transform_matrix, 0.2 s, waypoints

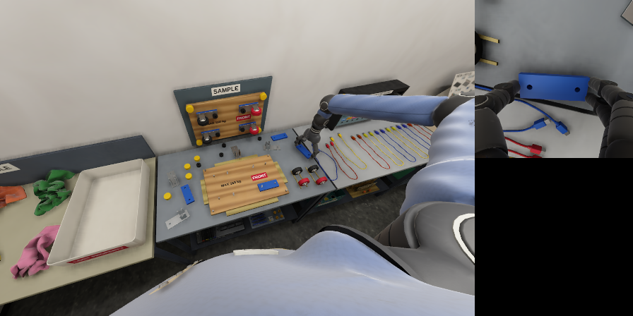R 718 -628 37, 1 0 -100, 96 27 1, 115, tips 0 -69 177, 15 68 178, -15 68 178. Camera 130 -27 864, 60 -13 -79, -22 -98 -1
matrix: -0.267 0.964 0.007 0.718 0.964 0.267 0.001 -0.628 -0.001 0.007 -1.000 0.037; gripper: 0.115; thumb: 0.000 -0.069 0.177; index: 0.015 0.068 0.178; middle: -0.015 0.068 0.178

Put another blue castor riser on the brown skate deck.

matrix: -0.407 0.913 0.006 0.712 0.913 0.407 0.003 -0.591 0.000 0.006 -1.000 0.053; gripper: 0.100; thumb: 0.000 -0.054 0.178; index: 0.015 0.056 0.179; middle: -0.015 0.055 0.180
